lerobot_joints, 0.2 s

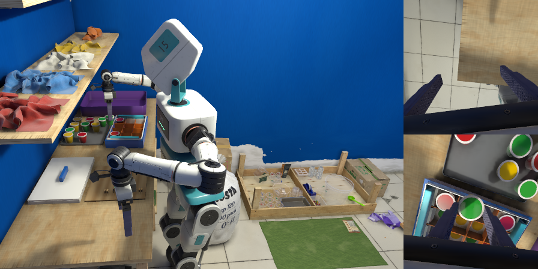R joints 105 99 -94 97 -91 101 3, 320 -581 144, 1 0 -100, -9 -100 0, 55. L joints 131 72 -124 117 -77 90 -139, 380 350 162, 0 0 -100, 0 -100 0, 128. Torso joints 388. Base. Camera 462 1201 956, -35 -81 -47, -93 37 5
{"right_j1.pos": 104.8, "right_j2.pos": 98.5, "right_j3.pos": -93.7, "right_j4.pos": 96.6, "right_j5.pos": -91.0, "right_j6.pos": 100.8, "right_j7.pos": 3.3, "right_grip.pos": 43, "left_j1.pos": 131.1, "left_j2.pos": 72.4, "left_j3.pos": -123.9, "left_j4.pos": 116.9, "left_j5.pos": -77.1, "left_j6.pos": 89.9, "left_j7.pos": -139.0, "left_grip.pos": 100, "t1.pos": 388.5, "forward.pos": 0.0, "left.pos": 0.0, "turn_left.pos": 0.0}

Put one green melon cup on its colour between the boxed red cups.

{"right_j1.pos": 104.5, "right_j2.pos": 102.0, "right_j3.pos": -93.0, "right_j4.pos": 100.5, "right_j5.pos": -90.9, "right_j6.pos": 101.4, "right_j7.pos": -5.2, "right_grip.pos": 41, "left_j1.pos": 131.1, "left_j2.pos": 72.4, "left_j3.pos": -124.0, "left_j4.pos": 116.9, "left_j5.pos": -77.2, "left_j6.pos": 89.8, "left_j7.pos": -139.0, "left_grip.pos": 100, "t1.pos": 388.5, "forward.pos": 0.0, "left.pos": 0.0, "turn_left.pos": 0.0}
